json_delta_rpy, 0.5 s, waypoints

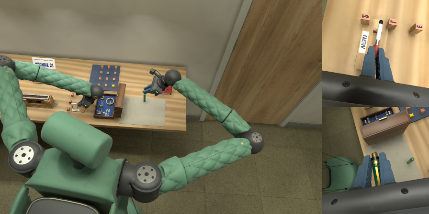R 641 -128 303, 0 68 -73, 100 0 0, 15. L 624 309 46, -5 64 -77, 100 7 -1, 4. Camera -223 -296 1482, 55 4 -84, 17 -98 6

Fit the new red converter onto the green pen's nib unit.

{"right": {"position": {"x": -0.1, "y": -0.2, "z": 0.1}, "grip": 0.00}, "left": {"position": {"x": 4.0, "y": -61.8, "z": 61.2}, "rotation": {"roll": -17.9, "pitch": 7.7, "yaw": -36.2}, "grip": 0.00}}
